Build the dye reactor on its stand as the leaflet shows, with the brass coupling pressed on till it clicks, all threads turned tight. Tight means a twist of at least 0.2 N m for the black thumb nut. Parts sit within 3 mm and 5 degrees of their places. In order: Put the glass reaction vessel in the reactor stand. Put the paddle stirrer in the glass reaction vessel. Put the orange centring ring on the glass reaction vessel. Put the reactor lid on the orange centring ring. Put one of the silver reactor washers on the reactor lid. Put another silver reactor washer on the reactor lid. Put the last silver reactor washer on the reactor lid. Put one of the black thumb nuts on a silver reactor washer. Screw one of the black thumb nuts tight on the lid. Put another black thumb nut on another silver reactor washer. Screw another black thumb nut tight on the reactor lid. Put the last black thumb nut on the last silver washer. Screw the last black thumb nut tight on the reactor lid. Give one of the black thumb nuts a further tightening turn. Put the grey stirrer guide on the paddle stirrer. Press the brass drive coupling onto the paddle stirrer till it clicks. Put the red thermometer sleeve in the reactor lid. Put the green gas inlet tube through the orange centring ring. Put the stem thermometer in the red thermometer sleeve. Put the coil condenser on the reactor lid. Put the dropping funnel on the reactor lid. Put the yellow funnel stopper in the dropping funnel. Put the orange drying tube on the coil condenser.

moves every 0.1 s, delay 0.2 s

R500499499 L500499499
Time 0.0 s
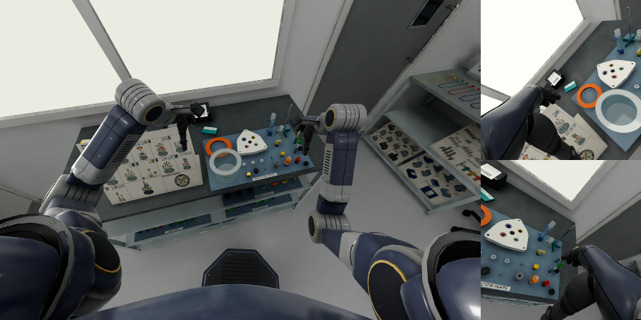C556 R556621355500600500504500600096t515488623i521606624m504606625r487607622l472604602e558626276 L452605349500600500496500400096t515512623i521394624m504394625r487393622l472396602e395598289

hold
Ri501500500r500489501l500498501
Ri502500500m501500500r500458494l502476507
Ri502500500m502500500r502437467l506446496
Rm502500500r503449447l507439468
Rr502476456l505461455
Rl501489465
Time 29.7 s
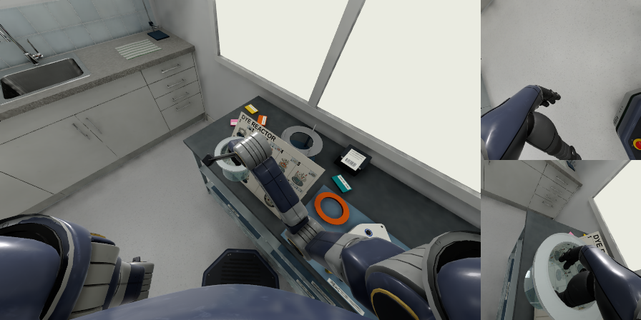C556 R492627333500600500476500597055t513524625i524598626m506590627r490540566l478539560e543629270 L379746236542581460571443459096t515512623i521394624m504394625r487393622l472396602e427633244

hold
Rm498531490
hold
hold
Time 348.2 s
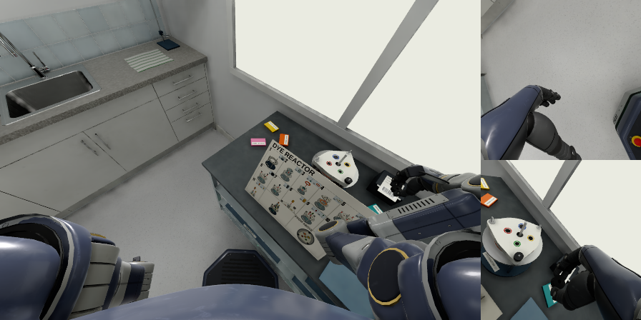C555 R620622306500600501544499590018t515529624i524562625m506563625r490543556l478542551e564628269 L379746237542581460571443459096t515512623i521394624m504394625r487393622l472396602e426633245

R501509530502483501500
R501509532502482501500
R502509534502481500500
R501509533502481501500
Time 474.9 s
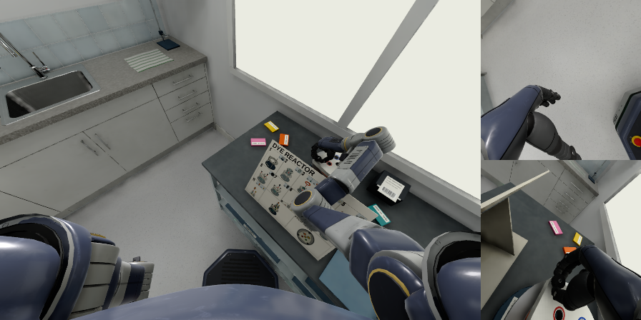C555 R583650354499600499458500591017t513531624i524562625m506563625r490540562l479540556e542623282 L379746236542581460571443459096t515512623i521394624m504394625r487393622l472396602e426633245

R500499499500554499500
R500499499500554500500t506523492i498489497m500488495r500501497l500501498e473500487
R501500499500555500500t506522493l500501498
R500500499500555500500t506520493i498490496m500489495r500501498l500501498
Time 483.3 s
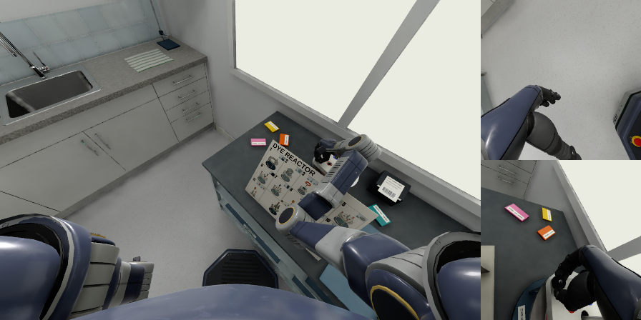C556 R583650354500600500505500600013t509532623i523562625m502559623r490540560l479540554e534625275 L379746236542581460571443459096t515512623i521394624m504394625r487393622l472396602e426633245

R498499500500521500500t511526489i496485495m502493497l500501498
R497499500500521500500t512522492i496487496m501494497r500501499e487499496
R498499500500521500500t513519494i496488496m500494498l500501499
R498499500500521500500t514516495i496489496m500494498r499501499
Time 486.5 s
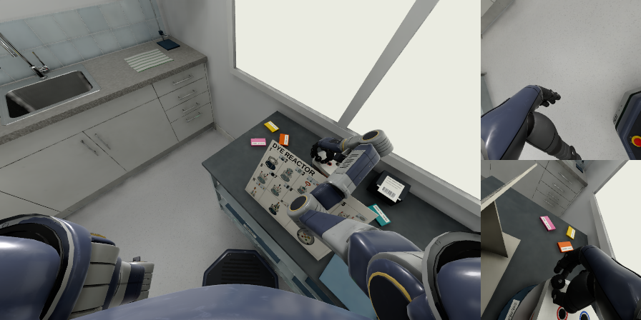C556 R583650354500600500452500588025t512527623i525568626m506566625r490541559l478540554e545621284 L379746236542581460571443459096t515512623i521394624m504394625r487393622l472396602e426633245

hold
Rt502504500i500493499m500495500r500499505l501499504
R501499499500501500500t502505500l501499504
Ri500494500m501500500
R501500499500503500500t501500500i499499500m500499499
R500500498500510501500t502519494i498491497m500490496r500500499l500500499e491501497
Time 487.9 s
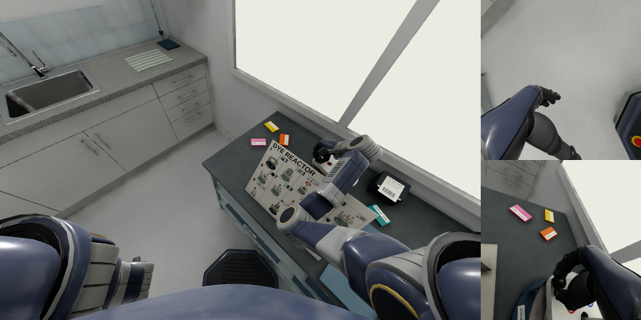C556 R582650354500600500501500600015t508532623i524560624m508564626r490540561l479540555e535625276 L379746236542581460571443459096t515512623i521394624m504394625r487393622l472396602e427633245

R502499498500522499500t517531487i497488496m493481492r500501498l500501498e488500494
R503499498500522499500t518525490i497492497m495484493r500501498l500501498
R503499498500522500500t518522492i497492497m500487494
R502499499500522500500t517519494i497492497m501490496r500501499l500501499
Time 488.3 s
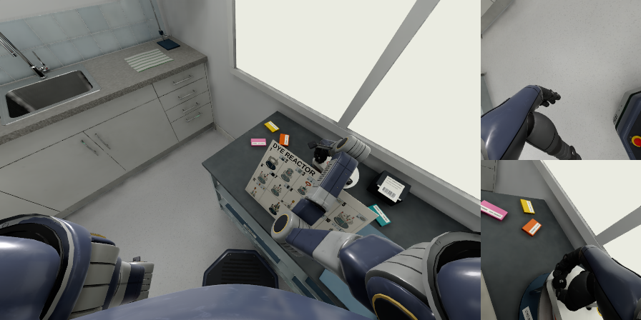C556 R583650354500600501532499595014t507532623i525560625m504563625r490541558l478540552e531626272 L379746236542581460571443459096t515512623i521394624m504394625r487393622l472396602e427633245

R502499499499522500500t515517495
R500499500499521500500t514516495m500492497r499501499
R498499501500520500500t512519493i496486495r499501499
R496499501501512500500t511522492i496485495
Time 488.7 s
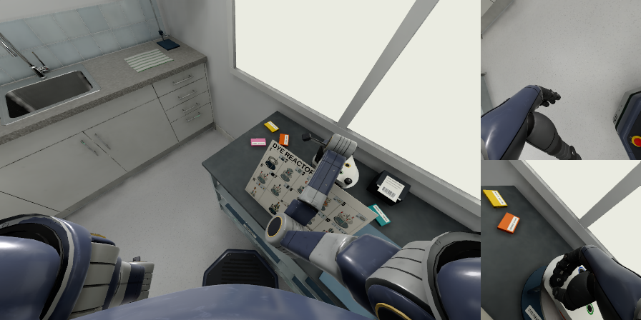C555 R583650354500600500561500579015t512532624i525564626m505558624r490542557l478541551e526625273 L379746237542581460571443459096t515512623i521394624m504394625r487393622l472396602e426633245

R496499502500504500500t511525490i497483494
Rt512529487i497480492m501496498
hold
Rt510521492i497485495m500498499
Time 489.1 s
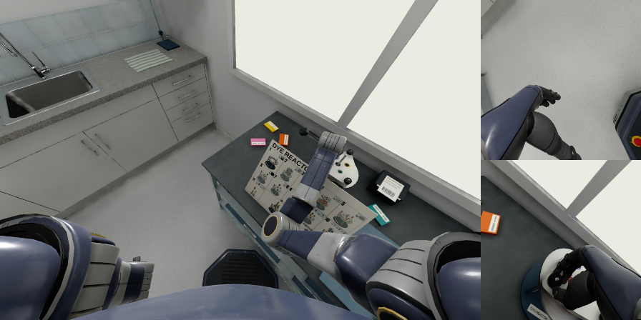C555 R584650354501600500573499569011t512533623i525564626m505555622r490543556l478542551e525624273 L379746237542581460571443459096t515512623i521394624m504394625r487393622l472396602e426633246

Rt503507498i499495499m499500500
Rt500499500i500501500m499501500
Rt500497500i500502500m500503500
Rt501497500i500503500m500504500
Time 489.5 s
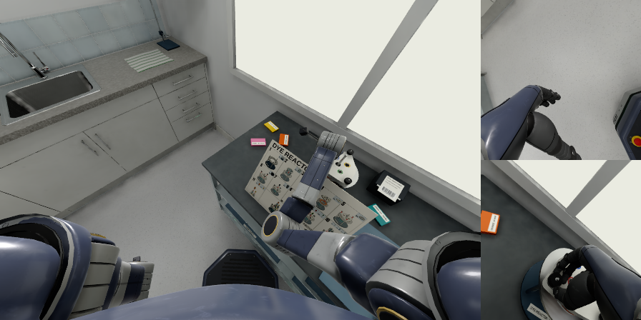C555 R584650354501600500573499569013t511532623i525565626m505556623r490543556l478542551e525624273 L379746237542581460571443459096t515512623i521394624m504394625r487393622l472396602e426633246

Rt502496500i500504500m500505500
R497500501500499501500t504492501i499506500m500513502r500500503l500498504
R498500500t504491501m501514502r500499504l500499503
Rt502495501m502514502r500498507l501498506
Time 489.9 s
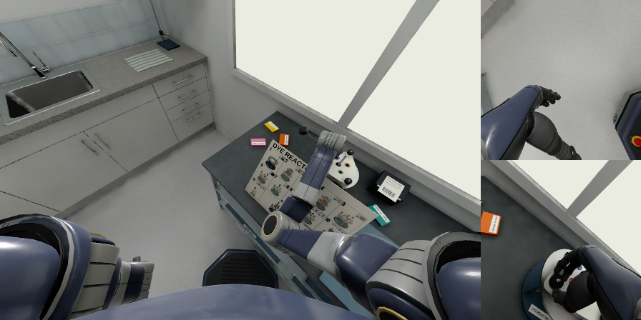C555 R583650354501600500572500569025t512526624i525569626m505563623r490543557l478541552e525624273 L379746237542581460571443459096t515512623i521394624m504394625r487393622l472396602e427633245

Rt501499500m501504501r500499504
Rm500499501r500501503l500500503
Rm500497500r500500502l500500502
R501498499r500500502
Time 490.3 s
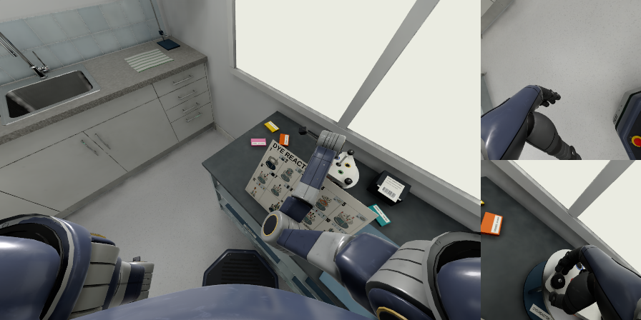C555 R583650354500600500572500569036t515522624i524572626m506574625r490541563l478539557e525624273 L379746237542581460571443459096t515512623i521394624m504394625r487393622l472396602e427633245

R501493499500497500500
R501487499500493500500r500500501l501500501
R501479498500488500500r500499501
R501474498500485500500e501494512
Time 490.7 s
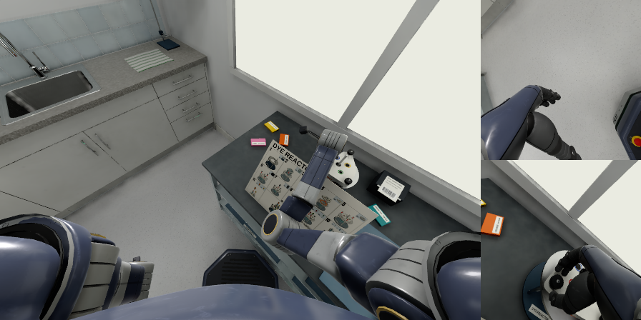C555 R583647354500600500569500573035t515522624i524572626m506572625r490541565l478539559e525623274 L379746236542581460571443459096t515512623i521394624m504394625r487393622l472396602e427633245

R504474495500483500500r500499501e503494514
R507478491500482501500e507496512
R512484485500481501500e512498509
R516490481500481500500e515500507
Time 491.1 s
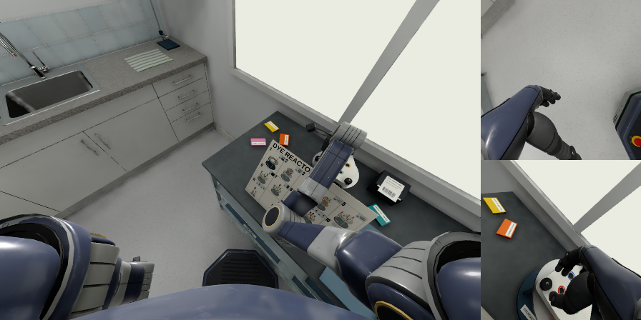C555 R584637352500600500549500587035t515522624i524572626m506572625r490540566l479539559e527621279 L379746236542581460571443459096t515512623i521394624m504394625r487393622l472396602e427633245

R520496477500482500500
R521499474500482501500
R522500473500481501500
R522501473500481500500
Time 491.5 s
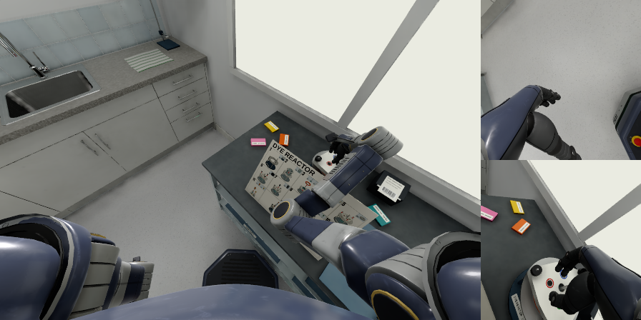C555 R592634343500600500522500598035t515522624i524572626m506572625r490540566l479539559e535622281 L379746237542581460571443459096t515512623i521394624m504394625r487393622l472396602e427633245

R522502473500482500500
R521503475500482500500
R518506479500481500500
R514511483500482500500
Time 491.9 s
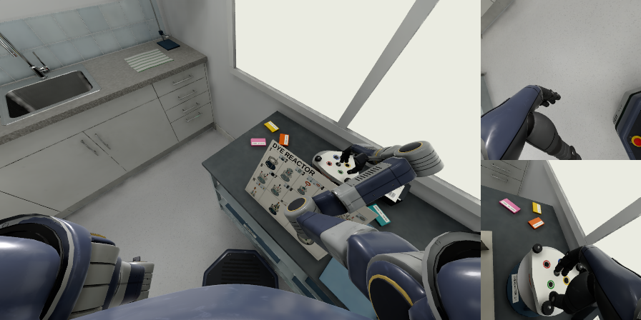C555 R601635332500600500494500600035t515522624i524572626m506572625r490540566l479539559e545622284 L379746237542581460571443459096t515512623i521394624m504394625r487393622l472396602e426633245

R509516488500483500500
R505519492500485500500
R503516496500489500500e505500500
R501511498500493500500
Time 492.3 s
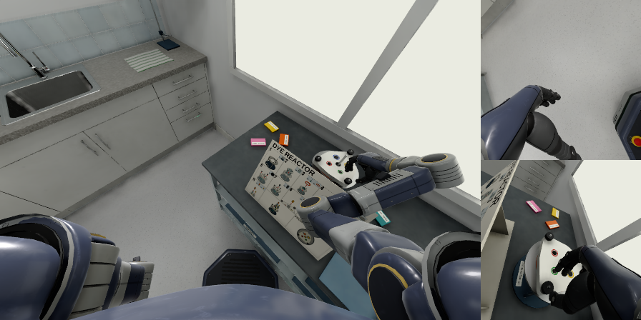C555 R605641327500600500469500595035t515522624i524572626m506572625r490540566l479539559e552622283 L379746237542581460571443459096t515512623i521394624m504394625r487393622l472396602e426633245

R500505499
hold
R500500499
hold
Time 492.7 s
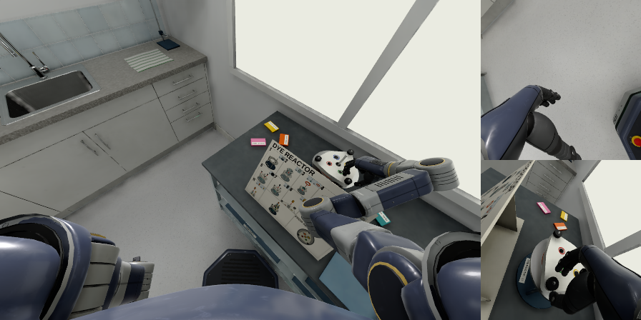C555 R605644326500600500463500593035t515522624i524572626m506572625r490540566l479539559e553622283 L379746237542581460571443459096t515512623i521394624m504394625r487393622l472396602e426633245

R500501499t500503500i500497499m500497500
R500506499t501511498i499493498m500495498r500500499l500500499
R500511499t500502500i500497500m500497500r501500500l500500501
R499511499t501512497i499494499m500494498r500500499l500500499
R499509499t503526491i499487497m499487496r500500497l500500498
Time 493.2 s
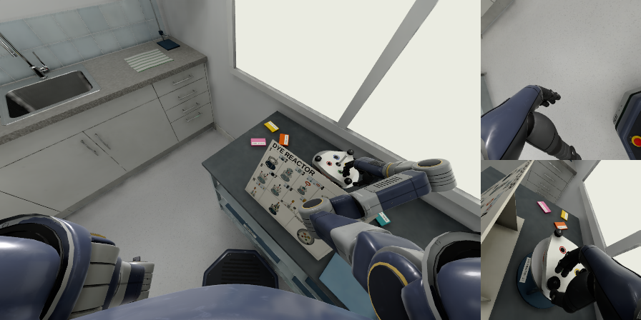C555 R605647326500600500463500593024t515528623i523567624m506568624r490540565l479539559e552623282 L379746237542581460571443459096t515512623i521394624m504394625r487393622l472396602e426633245

R500506499t500496501i500502500m500501501r500500501l501500500
Rt499492502i501505501m500504502l500500501
Rt499491502i501506501m501505502r500500502
Rt500495501i500503501
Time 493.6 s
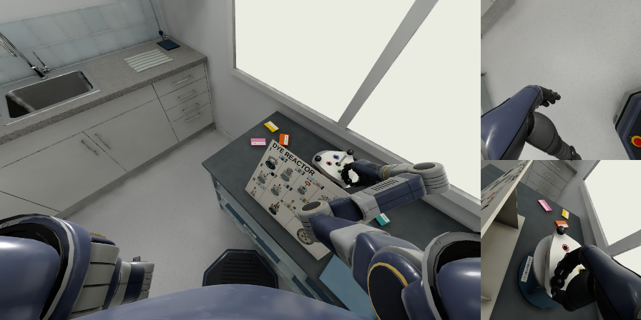C555 R605650327500600500463500593024t515528624i523567625m506567625r490540566l479539559e552624281 L379746237542581460571443459096t515512623i521394624m504394625r487393622l472396602e427633246

Rt500499500i500500501m500501500
Rt500501500i500499500
R500498498t500502500m500499500
R500498498
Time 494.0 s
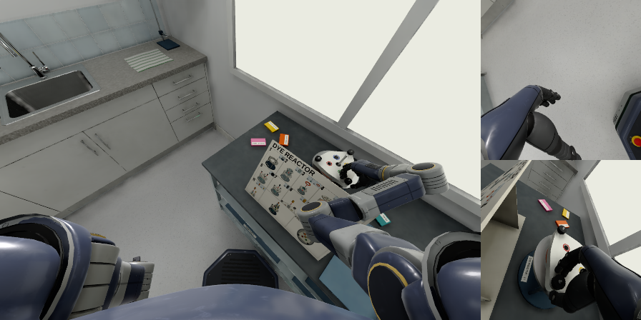C555 R605650326500600500463500593031t515524624i524569626m506570625r490540566l478539560e551624281 L379746237542581460571443459096t515512623i521394624m504394625r487393622l472396602e426633245

Rt500501500
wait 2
Rt500505500i500495500m500495500
R500499499500501500500
Rt500505500i500495500m500494500
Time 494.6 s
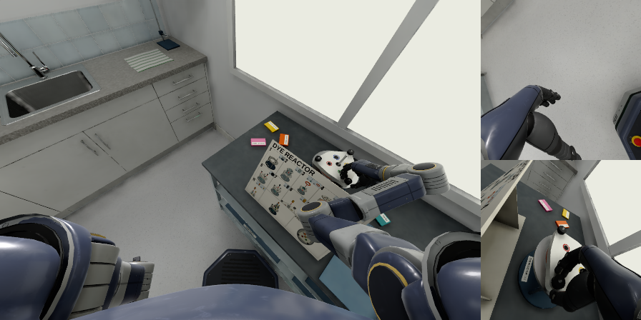C555 R605650326500600500463500593029t515525625i524569625m507569625r490540566l478539560e551624281 L379746237542581460571443459096t515512623i521394624m504394625r487393622l472396602e426633245

R500500499500505500500t500505500i500495500m500500499
R500500499500521500500t501515495i499493498m499492496r500500499l501500499
R500500498500538500500t504531487i497486495m499484493r500500497l501500497
R500500498500546500500t505537482i497483493m499481492e467511475
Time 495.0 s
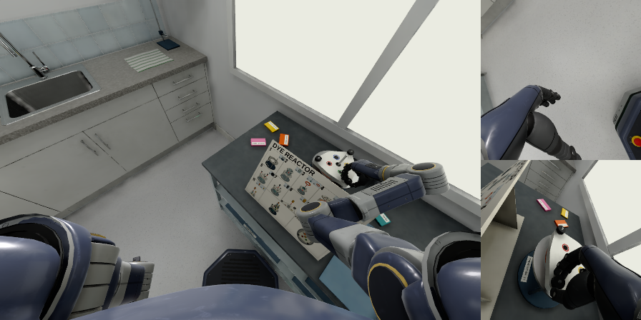C555 R605650326500600500470500595020t515529625i524563626m507565626r490540566l478539560e548625279 L379746236542581460571443459096t515512623i521394624m504394625r487393622l472396602e426633245

R500499499500547500500t506539479i497480491m499479490r500500497l501500497
R500499499500547500500t507543475i496477489m499477488r500500497l501500498
R500499499500547500500m499476488r500500497l500500498e473500483
R501499499500548500500t508539478i495480491m501479489r500500497l500500498
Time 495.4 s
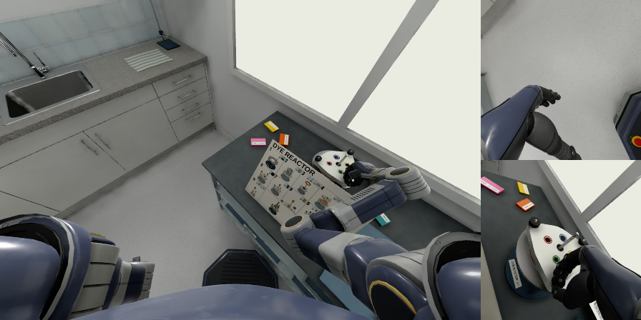C555 R605649326500600500537500593015t514533624i525562625m506564625r490540563l479539556e535629267 L379746237542581460571443459096t515512623i521394624m504394625r487393622l472396602e427633245

R501499499500548500500t506531485i498480492m505487494r500500497l500500498
R501499499500548500500t503526489i498481494m504490496l500501498
R500499500500547500500t502529487i497480493m502488495r500501498l500501498
R500500500499547500500t502530486m501487494
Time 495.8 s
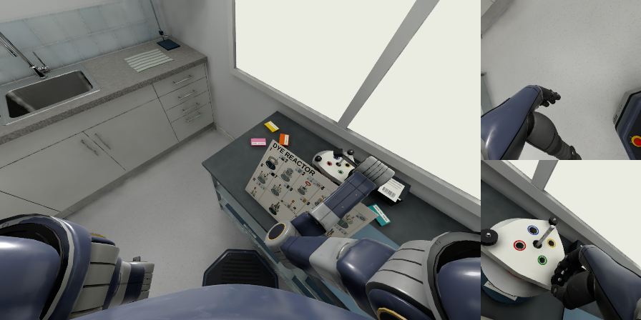C555 R605650326500600500589500546015t516533623i525565625m504561624r490540559l479539554e524625270 L379746237542581460571443459096t515512623i521394624m504394625r487393622l472396602e427633246

R501500499499546500500t504528488i497484494m501487494r500501498l500501498
R501499498500538500500t506525490i497485495m500487495r499501499
R501499498500528500500i497483494m500487494l500501499
R501499498500523500500t510524490i496484494r499502499
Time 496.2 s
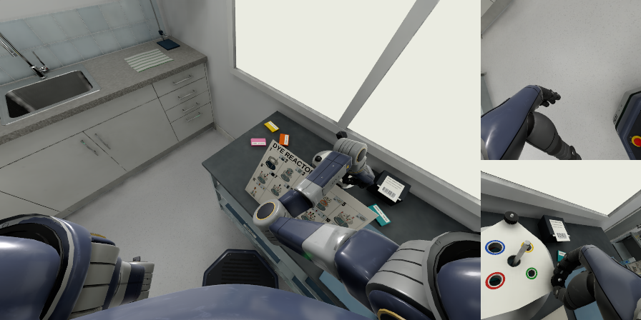C556 R605650326500600500597500474015t509533623i525564625m506563625r490541557l478541551e520615283 L379746236542581460571443459096t515512623i521394624m504394625r487393622l472396602e427633245

R501499498500522500500t511523491i496485495m499488495l500501500
R501499498500522501500e507484521
R501499498500522501500t513527489i496484494m499487495
R500499499500523500500t514529487m499487494r500501500
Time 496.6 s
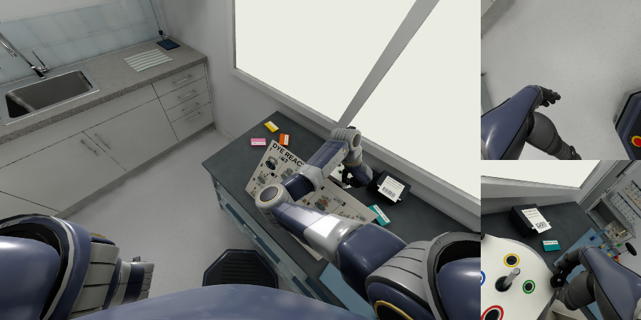C556 R605650326501600500585499447015t509532623i525563625m507563625r490542556l478542551e522609291 L379746236542581460571443459096t515512623i521394624m504394625r487393622l472396602e426633245

R500499499500523500500t514529488m499488495
R501499499500522501500i497483493
R502499500501520500500t514528488i497482493m500493497
R503499500501513500500
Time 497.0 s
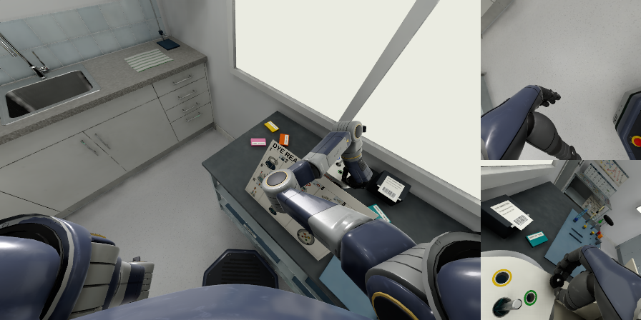C555 R605650326500600499563499422013t510533623i523564625m505558623r490543556l478542551e527604299 L379746236542581460571443459096t515512623i521394624m504394625r487393622l472396602e427633245

R503499500t515526489m501496498
hold
hold
R503499500500499500500t508514496i499491497m500497499
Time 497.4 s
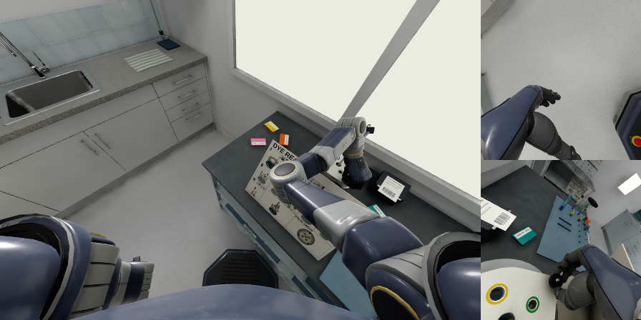C556 R605650326500600500550500413014t510532623i523564625m506559623r490543556l478542551e530602301 L379746236542581460571443459096t515512623i521394624m504394625r487393622l472396602e427633245

R503499500500494500500t499500500i500499500m499500500
R503499500501477500500t500499500i500501500m499501500e484511486
R502500500501459500500t500498500i499503500m500503500
R501500500501450500500t501497500i500504500m500504500
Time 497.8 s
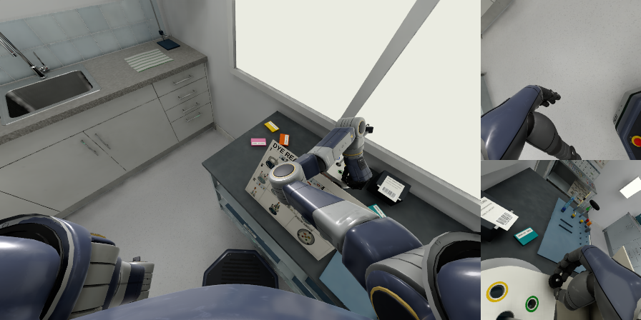C556 R605650326500600500562500421017t508530624i524564625m505560624r490543556l478542551e527604298 L379746236542581460571443459096t515512623i521394624m504394625r487393622l472396602e427633245

R501499500500448500500i500504500e482527460
R501499499500448500500i500502500m500502500
R501500499500449500500i500499500
R501500499500449500500
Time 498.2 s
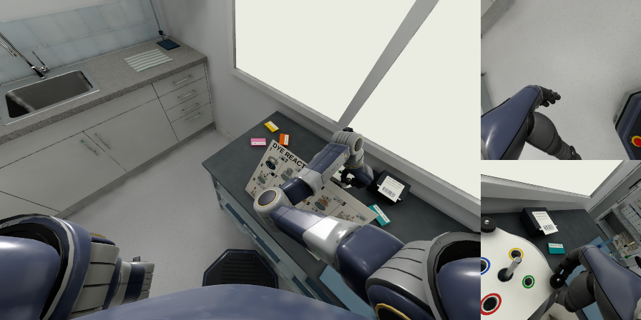C555 R605650326499600500599501487024t509528624i523569625m505564624r490543556l478542551e519616282 L379746237542581460571443459096t515512623i521394624m504394625r487393622l472396602e427633245

R501500499501449500500
R501499499501449500500
R500499499500449500500m500499499
R500500499500449501500
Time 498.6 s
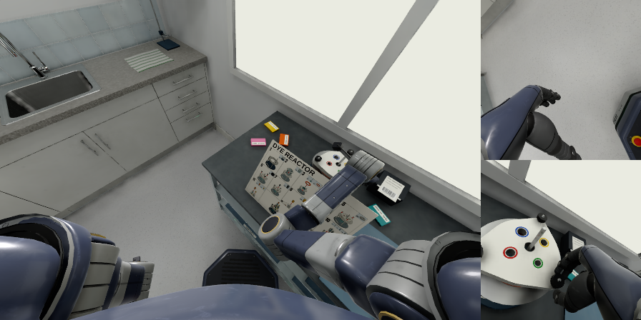C555 R605650326500600500581500559024t509527624i523567625m506565624r490543556l478542551e526626269 L379746237542581460571443459096t515512623i521394624m504394625r487393622l472396602e427633245

R500501499500449501500e530501515
R499501499501449501500
R499500500501452501500
R500499499501470501500
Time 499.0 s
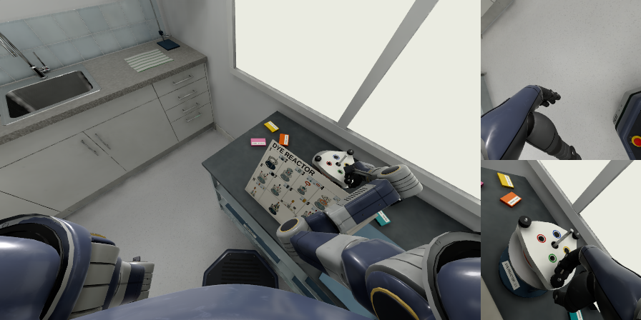C555 R605650326500600499517501599024t509527624i523568626m505565623r490543556l478542551e539628273 L379746237542581460571443459096t515512623i521394624m504394625r487393622l472396602e426633245

R501499498501489500500m500498500
R500499498
hold
Rt506503501i500496500m501502501r500497510l501497509
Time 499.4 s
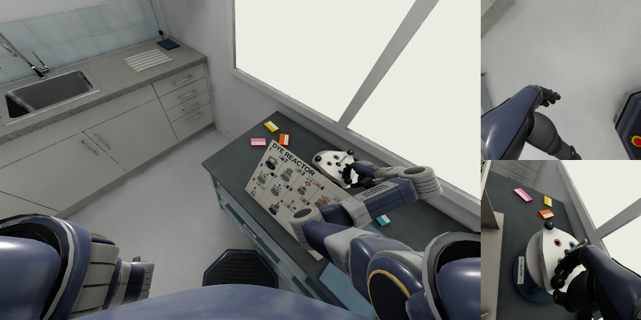C555 R605649326500600500489500599024t509527624i523567625m505565624r490543556l478542551e545626277 L379746237542581460571443459096t515512623i521394624m504394625r487393622l472396602e426633245

R500500499500501501500t506504501i500495500m501503501
Rt505504501i500495500
R500500499500502500500t502508498i500495498m500497499l500500502
R500500499500503500500t503527489i498486495m499487495r500500498l500500498
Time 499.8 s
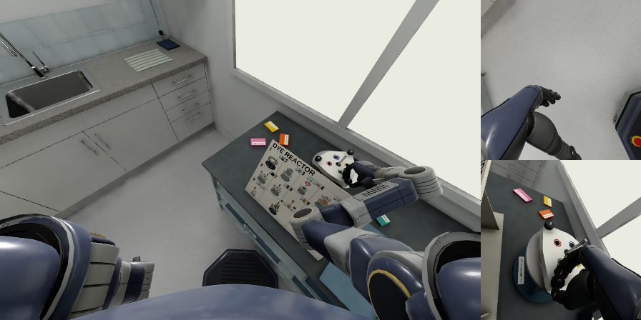C555 R605650326500600500490500600022t514529625i524565626m506568625r490540566l479539559e545626277 L379746237542581460571443459096t515512623i521394624m504394625r487393622l472396602e427633245

R500500498500510500500t506543477i497478490m499479490r500500497
R500499499500517500500t507546472i496475489m499478489l501500497e486503492
R500499499500520500500t507545473i495474489m500478489r500500497l501501497
R500499500500521499500m500477489r500500497
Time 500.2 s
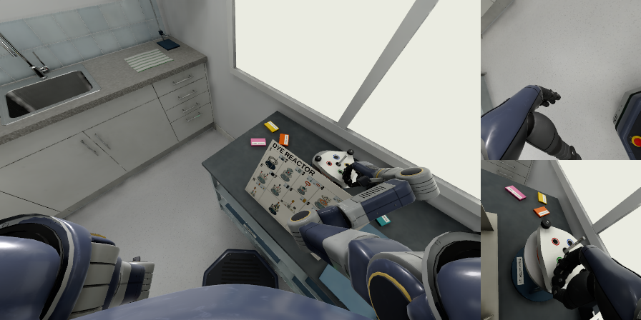C555 R605650326499600500505500600015t513533623i526563625m505565624r490540563l479539557e542627274 L379746237542581460571443459096t515512623i521394624m504394625r487393622l472396602e427633245

R501499500500522499500i493478490l501501498
R499499500500521500500t509540478i490485494m494479491r500501497l500500498
R500499499500521500500t511534483i491489495m495482492l500500498e487500493
R503499499500522500500t514527489i495491497m497485495r500501497l500500498
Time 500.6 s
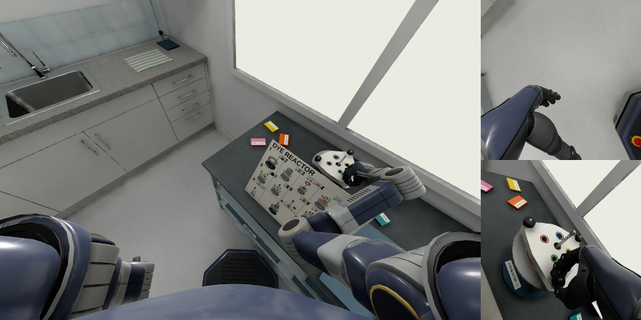C555 R605650326500600500536500593013t507534623i526558624m508566625r490540560l479540554e536629268 L379746237542581460571443459096t515512623i521394624m504394625r487393622l472396602e427633246

R504499498500522500500t516523492i497491497m499486495r500501497l500501498
R504499498500522500500t517521492i498492497
R503499497499522500500t518520493i498493497m500487495l500501499
R503499497499523500500t517520493i497492497r500501499l500501499
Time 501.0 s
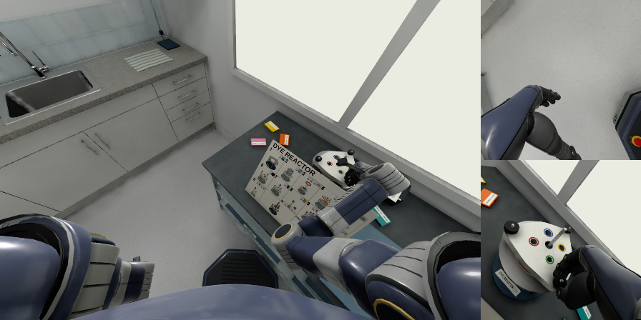C555 R605650326499600501563500577015t506533623i525560625m506566625r490542557l478541552e531629266 L379746237542581460571443459096t515512623i521394624m504394625r487393622l472396602e427633245

R502499498500523499500t516524490i496487495m500486494
R501499499500522499500t516530487i495483493m499484493r500501499e484491509
R499499500500521500500t514533485i495479492
R498499501500520501500t514534484i495477491m500491496
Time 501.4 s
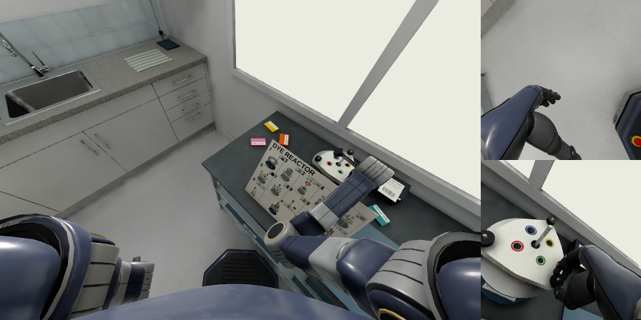C555 R605650326500600500585499552013t510534623i525565626m506560623r490542556l478542551e525626268 L379746237542581460571443459096t515512623i521394624m504394625r487393622l472396602e426633246

R497499503500512500500t514532484m501498499
R497499504500504500500t514528486i498477491m501502501
Rt513524489i500482494m500505503
Rt512521491i500483495m500505503
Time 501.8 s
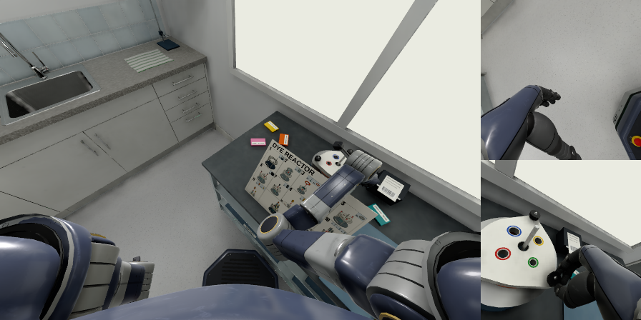C555 R606650325501600500594499534007t512538622i522565626m506554620r490543556l478542551e522624272 L379746237542581460571443459096t515512623i521394624m504394625r487393622l472396602e427633246

Rt509514495i499488496m500499500
R497499507501498501500t503505499i499496499
R497499506501494501500t500499500i499500500m500498498
R497500505500479501500t501499499i500502500m500502499
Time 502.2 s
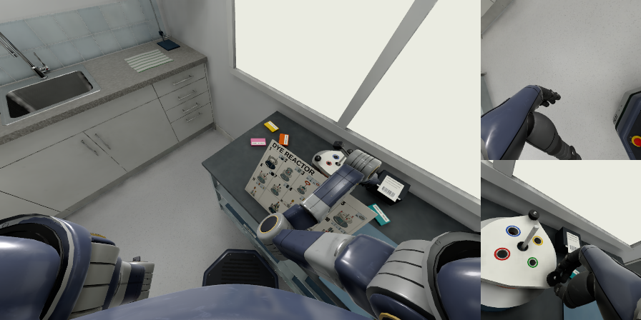C555 R606650325501600500594500535009t511536623i522566626m506555622r490543556l478542551e522624272 L379746237542581460571443459096t515512623i521394624m504394625r487393622l472396602e427633246

R497500505500464501500t502498500i500503500m500503500
R497499504501457501500t502497500i500503500m500505501
R497499504501455501500t503493501i501503499m501511503r500500503l500498504
R497499505501455500500t503493501m501516505r500499503l500499503
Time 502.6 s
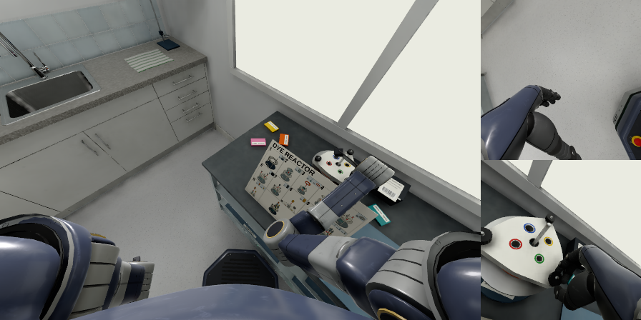C555 R606650325500600499571501570014t512533623i522570626m505554620r490543556l478542551e529628267 L379746237542581460571443459096t515512623i521394624m504394625r487393622l472396602e426633246

R496499505501455500500i502500499m501516505r500498507l501498506e524497519
R497500502501455500500i501499500m501512504r500499504l501500503e525493526
R500499500501459500500i501496500m500502501l500500503
R501499498501475500500t501499501m500496500r500500502l500500502
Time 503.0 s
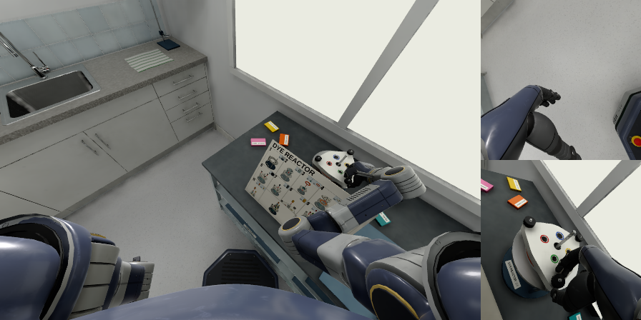C556 R605650326500600499512500599030t514527624i523571625m506573626r490541562l479540556e540627273 L379746236542581460571443459096t515512623i521394624m504394625r487393622l472396602e427633245

Rm500494499
R500499498500499501500r500500502
Rr500500502l500500501
hold
